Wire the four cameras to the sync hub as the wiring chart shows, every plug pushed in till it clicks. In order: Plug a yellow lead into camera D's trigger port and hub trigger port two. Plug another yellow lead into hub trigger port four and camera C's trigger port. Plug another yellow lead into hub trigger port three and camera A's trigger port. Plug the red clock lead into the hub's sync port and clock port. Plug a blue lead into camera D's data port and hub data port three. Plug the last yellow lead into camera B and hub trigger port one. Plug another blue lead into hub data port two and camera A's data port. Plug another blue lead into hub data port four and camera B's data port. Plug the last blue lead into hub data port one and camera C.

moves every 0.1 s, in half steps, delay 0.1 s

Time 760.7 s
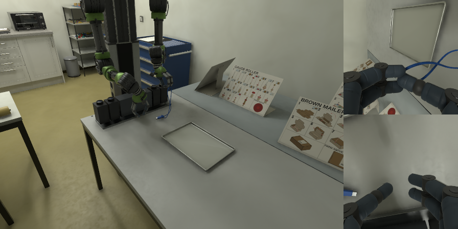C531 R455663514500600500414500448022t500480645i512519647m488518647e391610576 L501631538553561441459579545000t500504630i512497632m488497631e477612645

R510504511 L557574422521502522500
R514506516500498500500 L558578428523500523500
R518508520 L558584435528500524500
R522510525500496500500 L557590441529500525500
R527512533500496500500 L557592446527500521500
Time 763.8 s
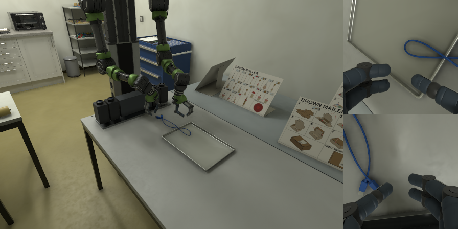C531 R472672534500600501419500442022t500480645i512519647m488518647e392611580 L526667519540583461425554538026t500522630i512479631m488479631e488604612

L491470623492420540500
L489478622499420544500
L490484620504420547500
L489490618510422548500
L491496611514426551500
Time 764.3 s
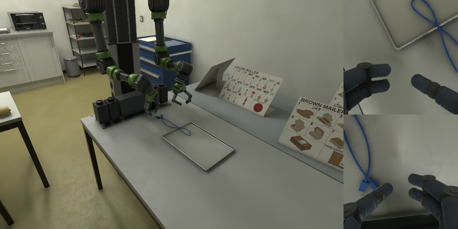C531 R472672534500600501419500442022t500480645i512519647m488518647e392611580 L523661546530594481405526483026t500522630i512479631m488479631e483611634

L493502596514434546500
L493506580515444540500
L495506558513458529500
L495502539509472520500
L496500521504484512500
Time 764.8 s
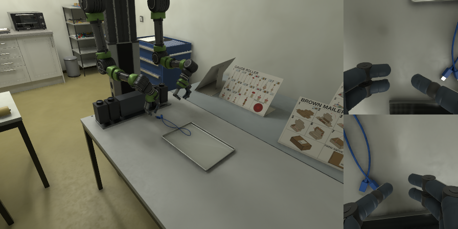C531 R472672534500600501419500442022t500480645i512519647m488518647e392611580 L522662565504600498417502444026t500522630i512479631m488479631e480611642

hold
R499500502
L498500503
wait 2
Lt500506505i500495505m500495505
Lt500521515i500480514m500480514
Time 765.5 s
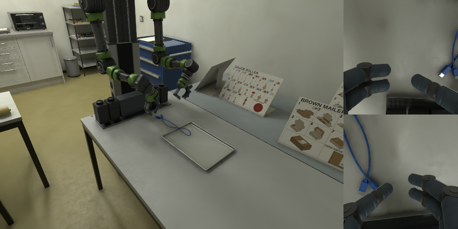C531 R472672534500600500419500442022t500480645i512519647m488518647e392611580 L521662567500600500420500440026t500522630i512479631m488479631e479611643

Lt500540517i500461517m500461517
Lt500545510i500456510m500456510
Li500470503m500470503
Li500486499m500485499
Lt500506499i500492499m500492499
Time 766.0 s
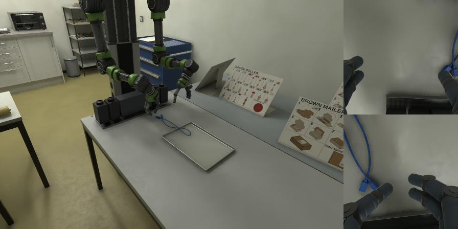C531 R472672534500600500419500442022t500480645i512519647m488518647e392611580 L521662567500600500420500440119t500569647i512434648m488434648e479611643

hold
L499500502500502500500t500497500i500502499m500502499
R500502507498496499500t500504499i500497499m500497499 L498504508500508500500t500488500i500511500m500512500
R500504516500490500500t500501500i500499500m500499500 L495510516500516500500i500511500
R507514530500476500500t500503499i500498499m500498499 L496520526500528500500t500489499i500511499m500511499
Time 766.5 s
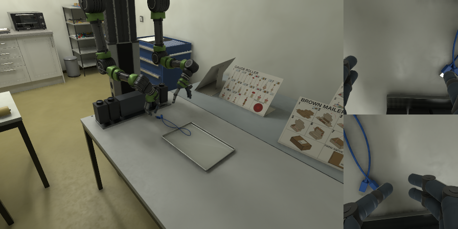C531 R472673534500600500419500441021t500480645i512519646m488518647e392611580 L521663567500600500419500441122t500570646i512432647m488431647e479611643

R515522540500464500500t500499500i500500501m500501500 L502530532500536500500t500489499i500511499m500510499
R524528550500456500500 L505532531501538498500t500489500i500511500m500511500
R527530552498454499500t500499501 L505528526501534498500t500488500i500512500m500512500
R525530551500456500500 L503518518502522501500t500487500i500513500m500513500
R520528547500458500500 Lt500488500i500512500m500512500
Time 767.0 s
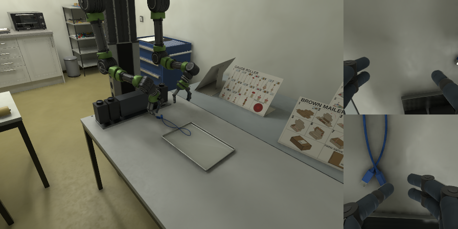C531 R476677543500600500437500423019t500481645i512518647m488517646e395610579 L522669573500600500407500462087t500553645i512449647m488449647e479611643

R517522541501466498500 Lt500488500i500512500m500512500
R513516532501472498500 Lt500488500i500512500m500512500
R506510520 Lt500488500i500512500m500512500
R501504510500492500500 Lt500488500i500512500m500512500
Lt500488500i500512500m500512500
